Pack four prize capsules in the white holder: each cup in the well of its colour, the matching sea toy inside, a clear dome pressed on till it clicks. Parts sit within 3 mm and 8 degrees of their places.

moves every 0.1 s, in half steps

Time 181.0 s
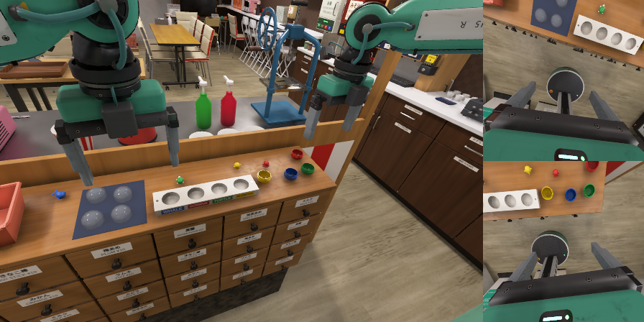C538 R556567366500600499589500545110e640499326 L464563318500600500589500545110e401521250

R501498498 L501498498
hold
R505498497500502500500
R511494499499504502500
R516492503501508504500
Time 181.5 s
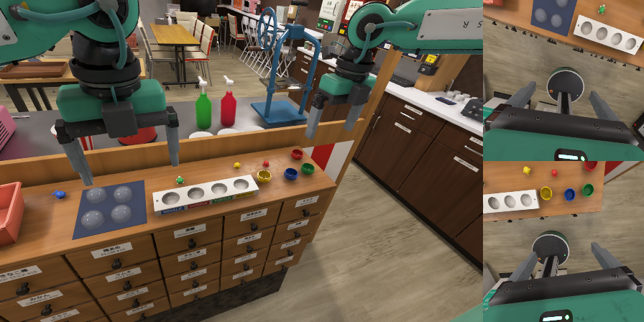C538 R557566366499600499590501544110e641500326 L464563318500600499589500546110e401521250

R523490505500512506500e518504489
R532488506498514506500e522502484
R537486508498516508500e529508482
R541486509497520510500e536514480
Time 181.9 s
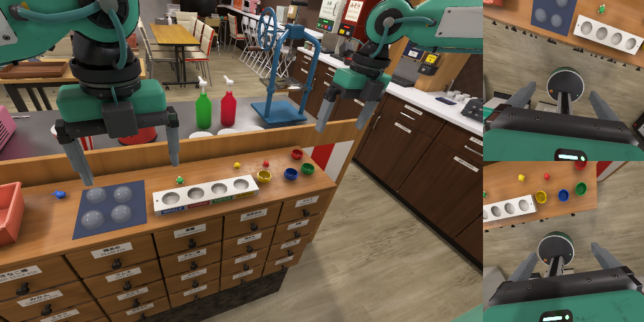C538 R564564368494600498594507533110e647501322 L464563318500600499589500546110e401521250

R548486509496522511500e542518476
R552488508496524513500e547522473
R554490507494526517500e549526472 L499498496
R554490507492528518500e551532472
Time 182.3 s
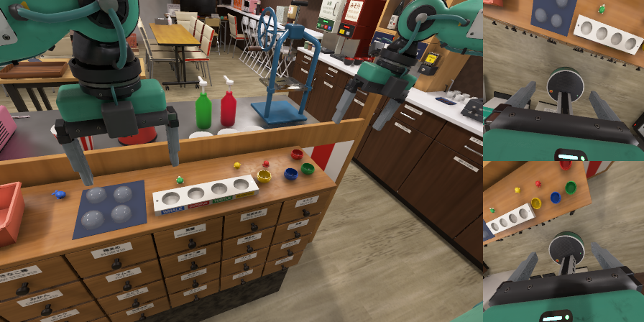C538 R575562371482598496597519515110e657506316 L464563318500600499589500546110e401521250

R555494505491528520500e551538472
R555500505489528520500e553546473
R554504503489528522500e552554475
R549508503486526523500e549558478
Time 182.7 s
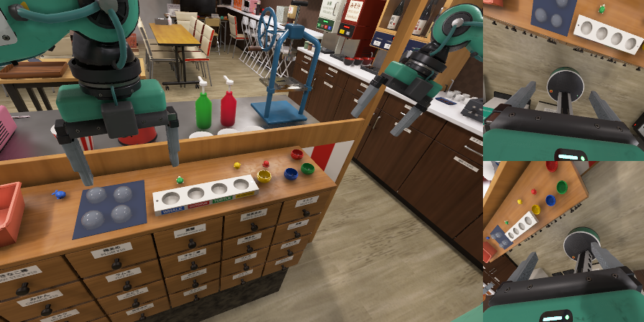C538 R586562372465594494594534493110e670517310 L464563318500600499589500546110e401522250

R547514503486522525500e546564481
R543522503486520523500
R538528506489516520500
R535536509491510516500
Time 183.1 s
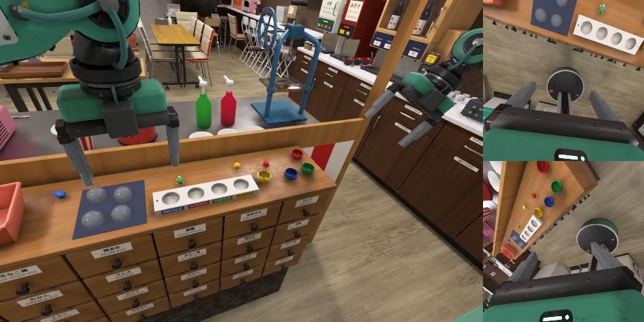C538 R596568374449586491585548477110e679532306 L464563318500600499589500546110e401521250

R530544510493506515500e522578505
R524552512494502511500e517586512
R514556515498498506500e507584523
R505560516499494502500e498580533
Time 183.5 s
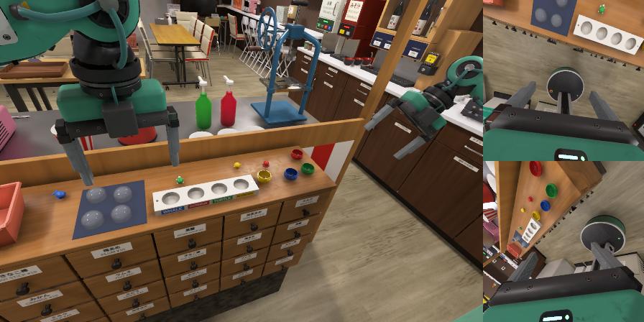C538 R600579378443581488581553475110e683549308 L464563318500600499589500546110e401521250

R494560517500490500500e494584538
R482558517500486500500e483582545
R471556518503484499500e477576551
R461554517503484497500e470566555
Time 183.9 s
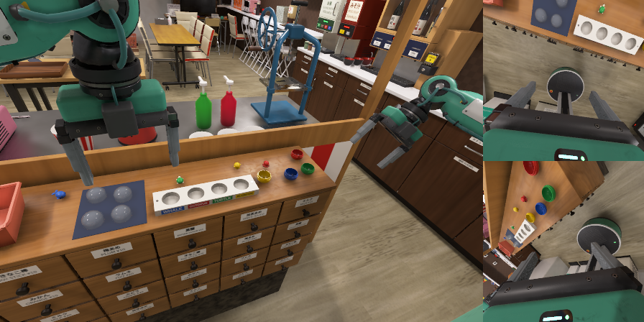C538 R596592383444581483583553484110e680564316 L464563318500600499589500546110e401521250

R453546516504482493500e461554561
R444536518505480491500e454542565
R439530518507478490500e449532566
R438524516507478490500e449522561
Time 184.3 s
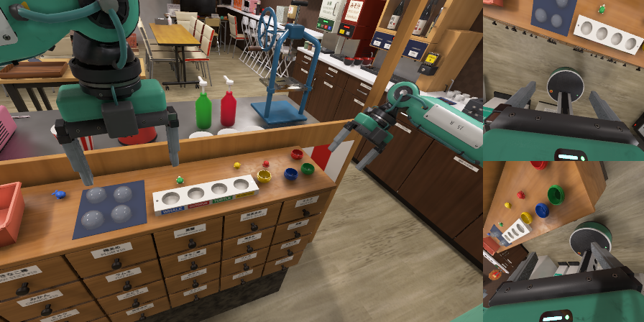C538 R585600387453585478588548498110e671573328 L464563318500600499589500546110e401521250

R438518516510478489500e444512562
R441512514511478485500e443504559
R441504514512478483500e444492556
R443498513514480483500e443484553
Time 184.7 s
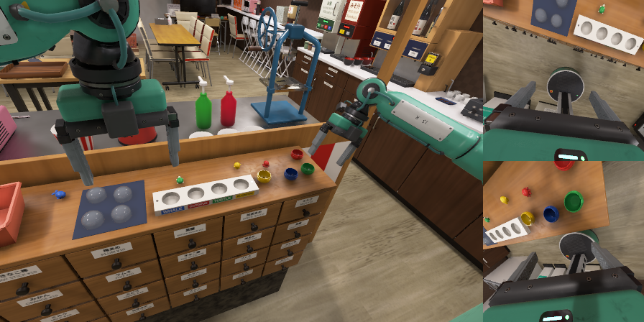C538 R574603390464591478591540514110e660574340 L464563318500600499589501546110e401521250

R449494515514480483500e442480550
R453490514514482483500e446478543
R458486514516484482500e447474540
R460482512516486482500e451468535
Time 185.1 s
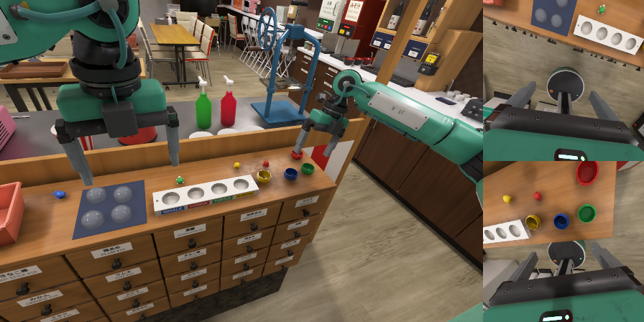C538 R563601394480597485592524531110e649569349 L464563318500600499589501546110e401521250

R467480512514486483500e454466531
R471480512513488485500e458466526 Le499504502
R475480511513490485500e459468523
R479480508513490487500e465470518
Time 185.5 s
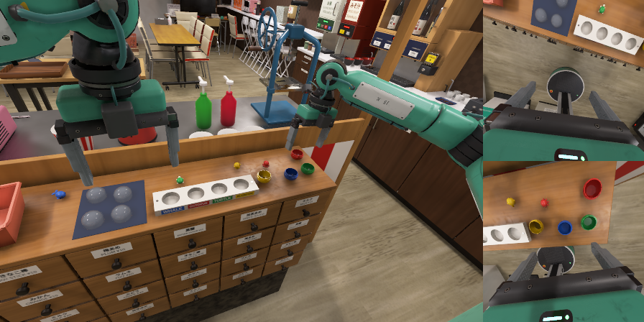C538 R557597397492599493591510541110e641562354 L464563318500600499589500546110e401521250

R483480507510492489500e470472514
R487482506509494490500e473480512
R490484505509496492500e478484510
R492488504506498494500e483488507
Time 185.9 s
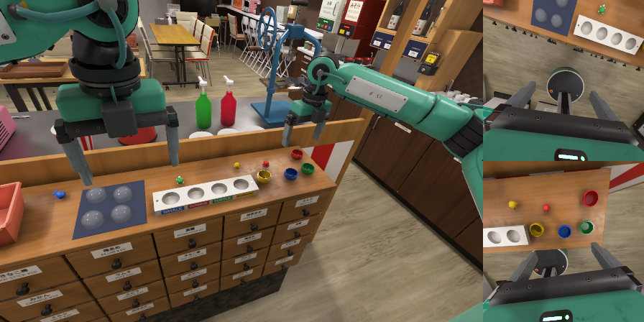C538 R554594399499600499589502545110e636557356 L464563318500600499589500546110e401521250

R496492501504498495500e488490505
hold
hold
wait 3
R499496496
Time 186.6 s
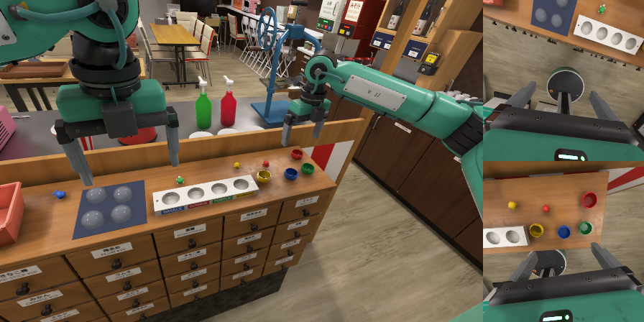C538 R554594399500600500589500546110e635555357 L464563318500600499589500546110e401521250

R499494496
hold
hold
hold
R499524496500500500460
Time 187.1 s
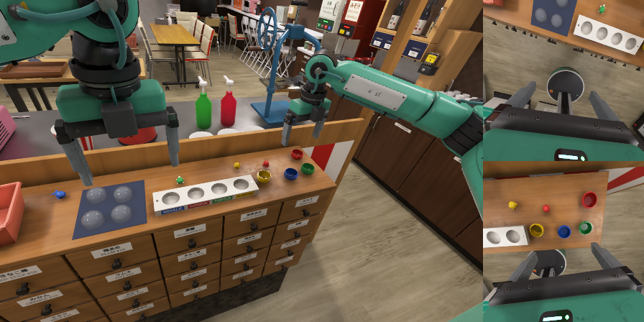C538 R554593399500600500589500545110e635555357 L464563318500600499589500546110e401521250

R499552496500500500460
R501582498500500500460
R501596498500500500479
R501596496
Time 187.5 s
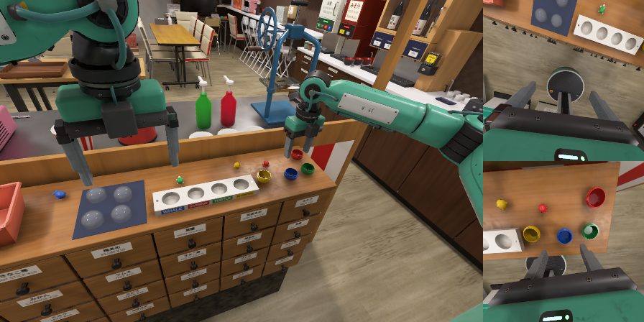C538 R553609399500600500589500545066e636561357 L464563318500600499589500546110e401521250

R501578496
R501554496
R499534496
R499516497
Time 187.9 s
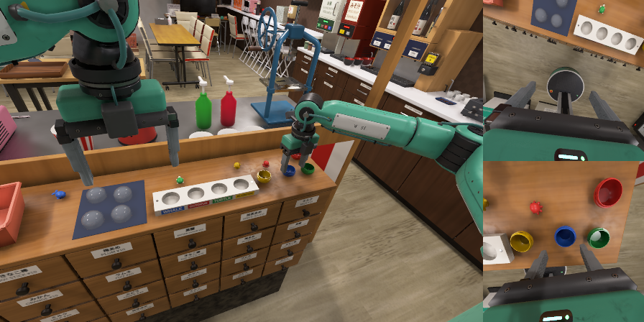C538 R554622399500600500589500545066e636566357 L464563318500600499589500546110e401521250

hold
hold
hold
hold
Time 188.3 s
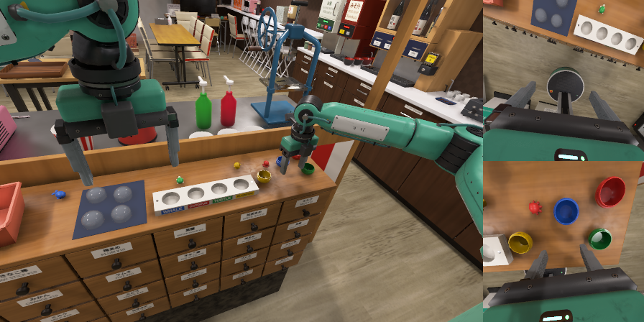C538 R554623399500600500589500545066e636567357 L464563318500600499589500546110e401521250

hold
hold
R495492522502496501500e485490508
R489486547502490501500
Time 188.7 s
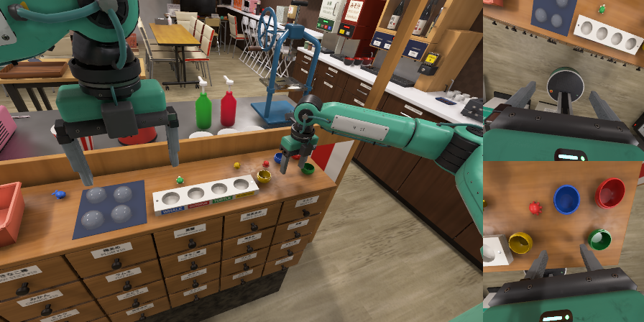C538 R553622400500600500589500546066e636566357 L464563318500600499589500546110e401521250

R484486564500484500500
R483492566500482500500
R488502549500484500500
R496510526500488500500
